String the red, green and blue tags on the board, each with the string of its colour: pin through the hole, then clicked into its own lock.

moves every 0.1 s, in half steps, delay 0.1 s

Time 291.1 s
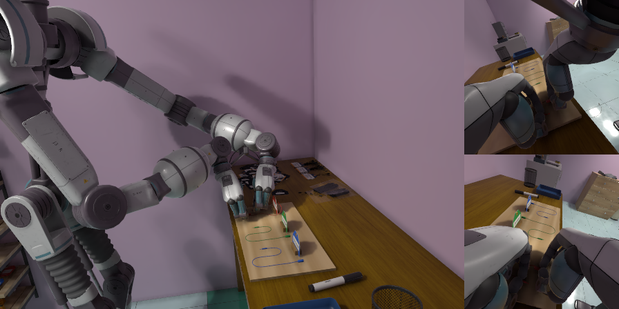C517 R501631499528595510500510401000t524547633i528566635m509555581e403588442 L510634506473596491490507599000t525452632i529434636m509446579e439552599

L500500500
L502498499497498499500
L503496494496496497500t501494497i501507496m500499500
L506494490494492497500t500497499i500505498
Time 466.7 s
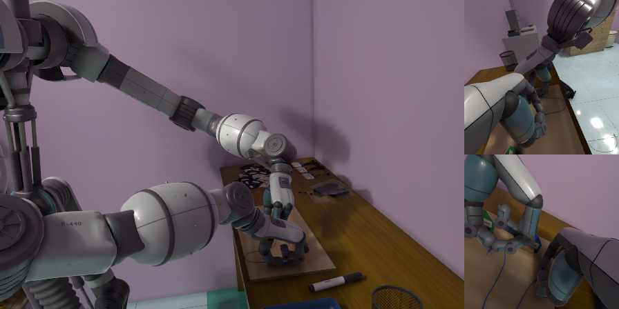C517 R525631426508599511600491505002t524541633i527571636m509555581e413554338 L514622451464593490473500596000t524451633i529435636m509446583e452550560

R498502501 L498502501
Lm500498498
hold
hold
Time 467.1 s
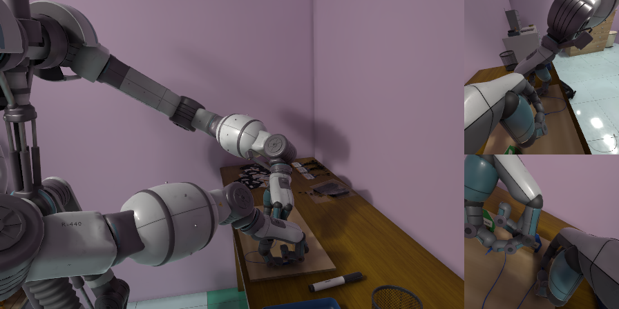C517 R524631426508599511600491505002t524541633i527571636m509555581e413554338 L514623451464593490473500596000t524451633i529435636m509445579e452550560

R499502498
Rm500500501
R500502500t500503499i500498498m500499504
R500504500t500501500i500502499m500500507
Rt500499500i499505499m500500508
R500502500t500499500m500500504
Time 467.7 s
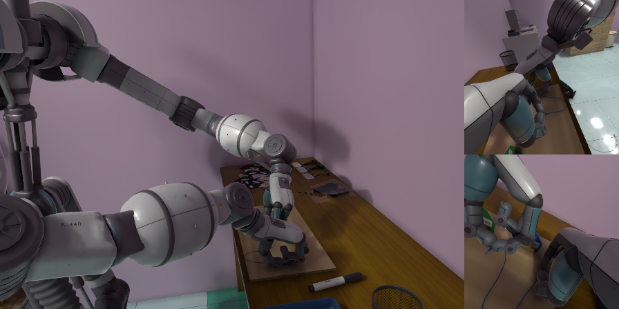C517 R524631426508599511600491505001t524541633i527572636m509554585e413555338 L514623451464593490473500596000t524451633i529435636m509444578e452550560

R498492501i500504500m500500503
R496484500500502500500i500501500m500500503
R487478498504510500500
R480480497507520501500m500500502 L502500499
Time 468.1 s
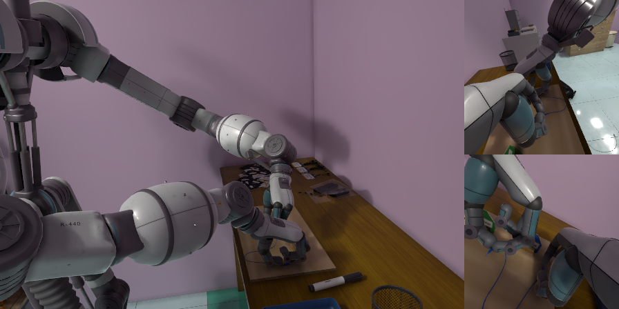C517 R524630426508599511600491504005t524540633i527577635m509555591e412554337 L514623451464593490473500596000t524451633i529435636m509444578e452550560

R473484496510528502500 L503498494
R471484497512532501500 L506492486
R470488498513534502500e471522504 L512486476
R474488502513536502500e475522509 L516484466
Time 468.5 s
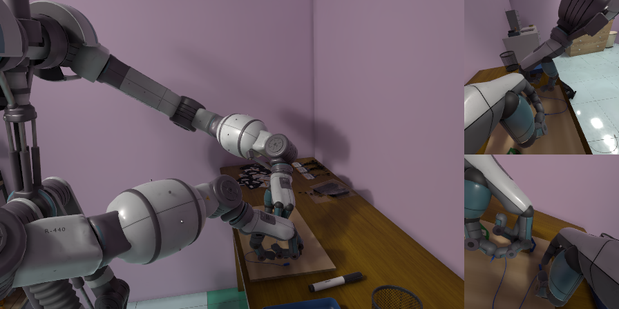C517 R519625425510598517599492485005t524540633i527577635m509555592e406558336 L515622450464593490473500596000t524451633i529435636m509444578e452550558

R480490506513536502500 L521480459
R486494508513536502500 L524478456
R489496508513534502500 L526476455
R492496511513534502500 L528480455498500501500
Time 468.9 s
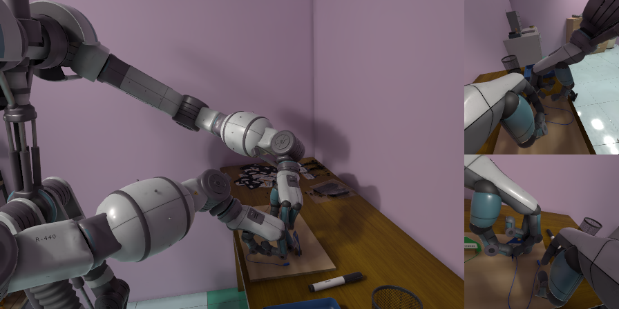C517 R515623426513596523593497463005t524540633i527577635m509555592e401563339 L519618443464593490473500596000t524451633i529435636m509444578e457548551

R495496512513536502500 L534484462492500498500e519492458
R498498513511536503500 L538492469486500496500
R499498514510534502500e500528538 L542498477482498496500
R500498516512534501500e501528540 L544502485479498495500
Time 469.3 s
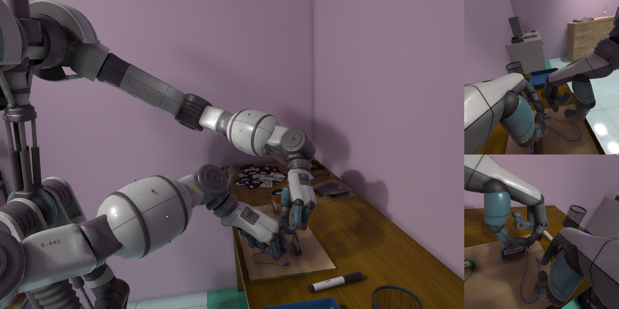C517 R513622428519594530578504437005t524540633i527577635m509555592e399570347 L526614433465592485473505596000t524451633i529435636m509444578e460547542

R499498514513536502500e498530544 L547508500484498495500
R500498513513536502500e500528547 L545512512491498496500t502493496i501509495
R503498514513534502500 L541514526
R506500515513534502500 L531518533
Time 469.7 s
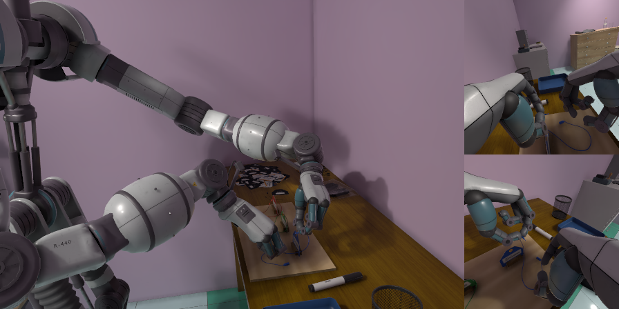C517 R513621431526591533559512420005t524540633i527577635m509555592e398576355 L536615432467591474472517595000t525451633i528435636m509444578e461548535

R512502518511536503500 L518522529500500500500
R523500522511536503500 L507516521i501508495
R531498524512536501500 L500514516
R530502522512536501500e528516565 L497516515
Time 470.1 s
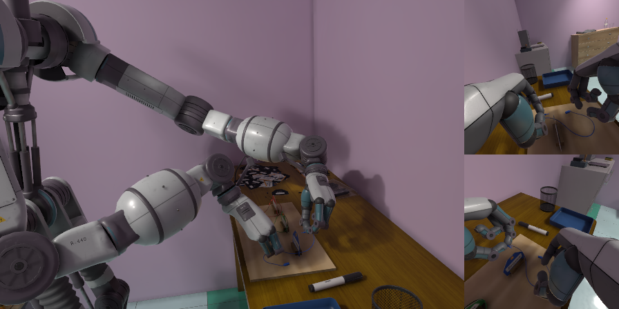C517 R515621434531588534540521411005t524540633i527577635m509555592e399581367 L541619438468591474472518594000t524452633i528435636m509444578e461548533

R532502522513534502500 L496516514
R531500520513532502500 L498512510
R525500516510528502500 L498506505
R516502512505520502500 L497504504
